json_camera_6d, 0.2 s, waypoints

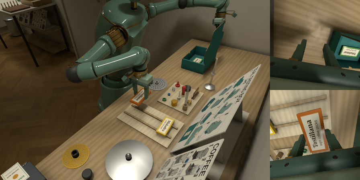R 29 22 874, 6 79 62, -81 -33 49, 52. L 597 -391 1264, 10 88 46, -62 42 -67, 44. Base. Camera 666, -6 -77 -63
{"right": {"position": [0.029, 0.022, 0.874], "rotation": [-0.588, 0.525, -0.615, -0.807, -0.328, 0.491], "gripper": 0.052}, "left": {"position": [0.597, -0.391, 1.264], "rotation": [0.781, 0.217, -0.585, -0.616, 0.418, -0.668], "gripper": 0.044}, "base": [0.000, 0.000, 0.000]}

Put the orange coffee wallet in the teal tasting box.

{"right": {"position": [0.067, -0.009, 0.891], "rotation": [-0.587, 0.531, -0.612, -0.808, -0.327, 0.491], "gripper": 0.046}, "left": {"position": [0.597, -0.392, 1.264], "rotation": [0.781, 0.216, -0.586, -0.616, 0.417, -0.668], "gripper": 0.044}, "base": [0.000, 0.000, -0.001]}
